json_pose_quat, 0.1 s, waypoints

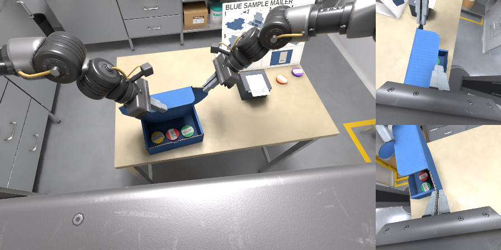R 534 -117 1035, -7 61 -79, 100 6 -4, 5. L 433 42 1079, 6 -61 -79, -100 -10 0, 0. Base. Head -6 63. Camera 114 -8 1577, 45 -4 -89, -10 -100 0
{"right": {"position": [0.534, -0.117, 1.035], "rotation": [0.249, -0.652, -0.684, -0.210], "gripper": 0.005}, "left": {"position": [0.433, 0.042, 1.079], "rotation": [0.217, 0.701, -0.636, 0.239], "gripper": 0.000}, "base": [0.000, 0.000, 0.000], "head": [-0.098, 1.101]}

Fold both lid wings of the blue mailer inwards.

{"right": {"position": [0.532, -0.115, 1.035], "rotation": [0.251, -0.650, -0.686, -0.208], "gripper": 0.007}, "left": {"position": [0.430, 0.075, 1.082], "rotation": [0.218, 0.701, -0.636, 0.240]}, "base": [0.001, 0.000, 0.000]}
